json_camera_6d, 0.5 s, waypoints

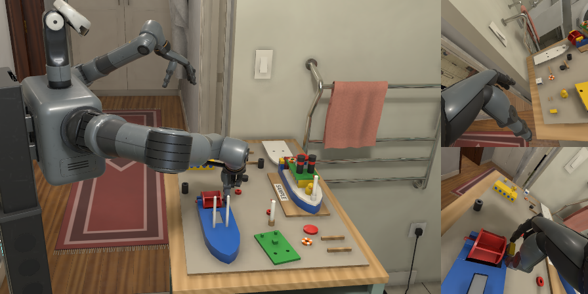R 23 145 1513, -6 91 42, 9 -41 91, 19, tips 16 22 124, 26 71 125, 6 44 74, -13 40 66. L -158 -247 1838, -4 90 42, -86 18 -47, 96, tips 17 13 122, 29 -106 123, 6 -107 125, -18 -107 121. Base. Camera 1711, 4 -90 -42
{"right": {"position": [0.023, 0.145, 1.513], "rotation": [-0.994, -0.088, 0.060, 0.092, -0.414, 0.906], "gripper": 0.019, "thumb": [0.016, 0.022, 0.124], "index": [0.026, 0.071, 0.125], "middle": [0.006, 0.044, 0.074], "ring": [-0.013, 0.040, 0.066]}, "left": {"position": [-0.158, -0.247, 1.838], "rotation": [0.505, 0.385, -0.772, -0.862, 0.183, -0.473], "gripper": 0.096, "thumb": [0.017, 0.013, 0.122], "index": [0.029, -0.106, 0.123], "middle": [0.006, -0.107, 0.125], "ring": [-0.018, -0.107, 0.121]}, "base": [0.000, 0.000, 0.000]}

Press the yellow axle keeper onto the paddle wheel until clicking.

{"right": {"position": [0.024, 0.122, 1.510], "rotation": [-0.995, -0.078, 0.065, 0.092, -0.418, 0.904], "gripper": 0.019, "thumb": [0.017, 0.021, 0.124], "index": [0.026, 0.071, 0.125], "middle": [0.006, 0.044, 0.075], "ring": [-0.013, 0.040, 0.066]}, "left": {"position": [-0.158, -0.247, 1.838], "rotation": [0.505, 0.385, -0.772, -0.862, 0.183, -0.473], "gripper": 0.096, "thumb": [0.017, 0.013, 0.122], "index": [0.029, -0.106, 0.123], "middle": [0.006, -0.107, 0.125], "ring": [-0.018, -0.107, 0.121]}, "base": [0.000, 0.000, 0.000]}
